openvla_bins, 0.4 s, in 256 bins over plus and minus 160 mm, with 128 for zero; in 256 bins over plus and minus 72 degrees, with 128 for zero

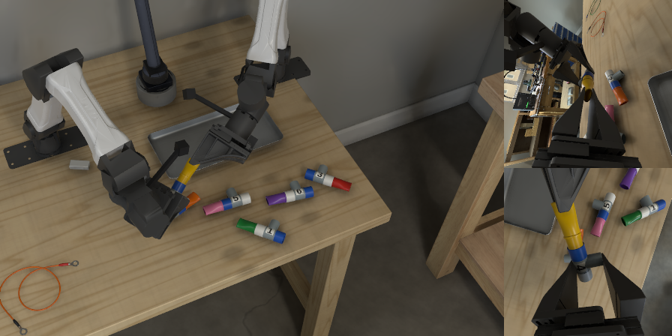R -158 61 1525, 32 30 90, 81 40 -43, 45. L -125 -16 1548, -52 83 -21, -12 17 98, 11. Camera 2139, 4 -62 -78

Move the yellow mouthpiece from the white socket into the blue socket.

126 128 125 119 124 134 138 126 130 126 129 128 128 23
